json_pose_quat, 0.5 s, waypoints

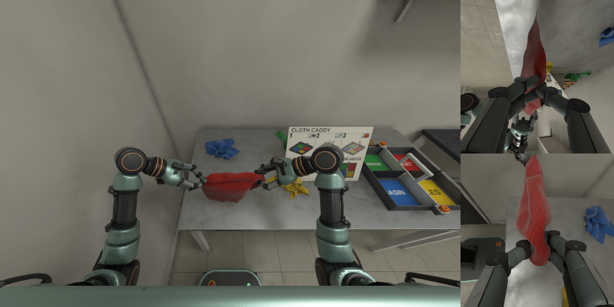R 431 -101 1065, 16 69 -71, 98 -6 17, 0, tips 0 -7 147, 12 5 148, -12 5 148. L 430 105 1065, 17 -69 -70, 99 13 10, 0, tips 0 6 145, 12 -5 148, -12 -6 145. Base. Head 0 49. Camera 131 0 1551, 66 0 -75, 0 -100 0
{"right": {"position": [0.431, -0.101, 1.065], "rotation": [0.200, -0.651, -0.656, -0.325], "gripper": 0.000, "thumb": [0.000, -0.007, 0.147], "index": [0.012, 0.005, 0.148], "middle": [-0.012, 0.005, 0.148]}, "left": {"position": [0.430, 0.105, 1.065], "rotation": [0.320, 0.621, 0.681, -0.217], "gripper": 0.000, "thumb": [0.000, 0.006, 0.145], "index": [0.012, -0.005, 0.148], "middle": [-0.012, -0.006, 0.145]}, "base": [0.000, 0.000, 0.000], "head": [0.000, 0.849]}

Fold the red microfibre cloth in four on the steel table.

{"right": {"position": [0.416, -0.102, 1.018], "rotation": [0.183, -0.661, -0.664, -0.299], "thumb": [0.000, 0.018, 0.132], "index": [0.012, -0.014, 0.138], "middle": [-0.012, -0.016, 0.137]}, "left": {"position": [0.415, 0.105, 1.018], "rotation": [0.290, 0.628, 0.696, -0.194], "thumb": [0.000, -0.015, 0.134], "index": [0.012, 0.015, 0.137], "middle": [-0.012, 0.009, 0.138]}}
